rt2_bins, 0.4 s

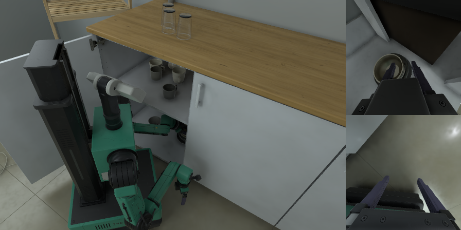R 341 -97 155, -2 3 -100, 0 -100 -3, 80. L 489 287 230, 72 10 -68, 4 -99 -10, 45. Camera 121 -669 1326, 18 71 -68, 98 -21 4

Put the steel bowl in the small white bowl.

0 128 128 128 128 128 128 0 83 88 148 128 128 128 6
